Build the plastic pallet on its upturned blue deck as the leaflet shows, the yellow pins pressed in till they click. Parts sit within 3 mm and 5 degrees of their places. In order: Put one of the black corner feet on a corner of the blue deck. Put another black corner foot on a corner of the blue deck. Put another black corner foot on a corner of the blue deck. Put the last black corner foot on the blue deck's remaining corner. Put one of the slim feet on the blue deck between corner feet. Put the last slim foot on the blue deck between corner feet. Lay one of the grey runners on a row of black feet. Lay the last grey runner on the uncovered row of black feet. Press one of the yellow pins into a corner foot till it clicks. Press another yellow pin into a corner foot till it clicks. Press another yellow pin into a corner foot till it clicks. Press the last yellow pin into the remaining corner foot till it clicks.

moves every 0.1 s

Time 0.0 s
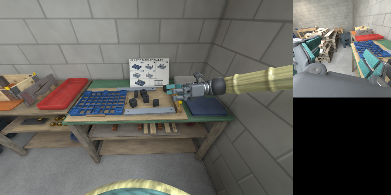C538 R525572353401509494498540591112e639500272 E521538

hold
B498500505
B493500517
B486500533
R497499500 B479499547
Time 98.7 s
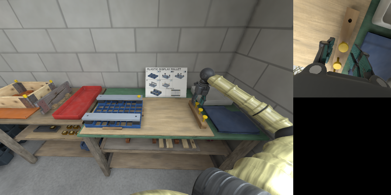C535 R597627415500600500600500497052e656601315 E469535

hold
hold
hold
hold
hold
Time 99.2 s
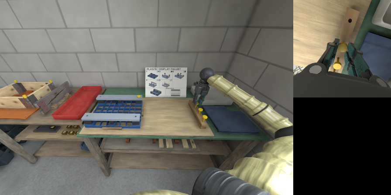C536 R596627415500600500600500497027e655601315 E469535

R498500499500500500493
R498500499500500500504
hold
hold
hold
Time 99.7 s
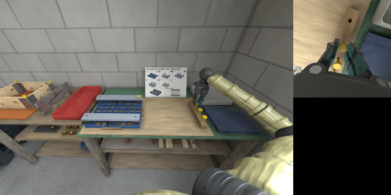C536 R596627414500600500600500497027e655600315 E469535

hold
R499500499500500500513
hold
hold
hold
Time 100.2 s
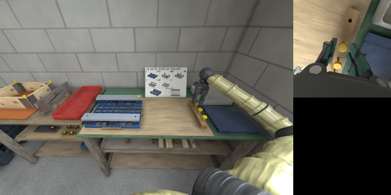C536 R596627414500600500600500497040e654600315 E469535

R499501500
R499502500
R499503500500500500481
hold
hold
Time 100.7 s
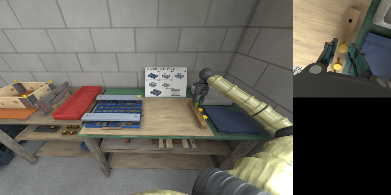C536 R596627415501600500600499497028e655600315 E469535

hold
hold
R499500499500500500493
R499500499500500500504
hold
hold
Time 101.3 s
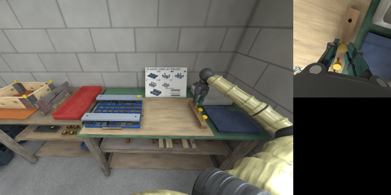C536 R596627414501600499600499497027e655600315 E469535

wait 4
R500501500
R501502501
hold
R501503500
hold
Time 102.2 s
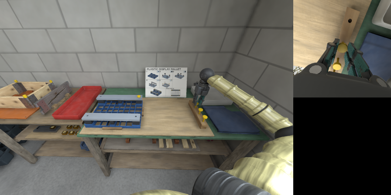C535 R597627415500600500600500497027e656601315 E469535

R501503500500500500500
R501501500
R501493500
R501482500
R501473500
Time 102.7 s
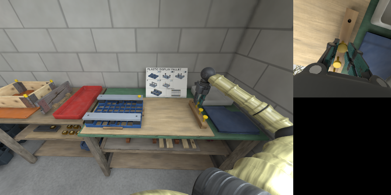C535 R599623416500600500600500497027e657600317 E469535

R500470500
R494463501501500500500
R486459501502500500500
R470465502505500499500
R455475504507500499500
